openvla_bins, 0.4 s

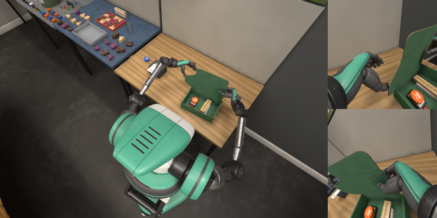R 384 -124 1120, -68 -32 66, 63 -71 31, 2, tips 14 37 123, 21 54 124, 4 55 123, -13 56 121, -29 57 109. L 194 -259 1200, 55 66 51, -75 66 -4, 66, tips 13 -7 124, 21 -88 126, 4 -88 125, -12 -89 122, -27 -91 109. Base. Camera 1124, -4 -48 -88

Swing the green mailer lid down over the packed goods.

128 128 128 127 121 115 0 129 128 128 129 129 129 128 128 128 128 128 128 128 128 128 137 156 112 128 128 128 183 130 129 128 128 128 128 128 128 128 128 128 128 128 128 128 128 128 128
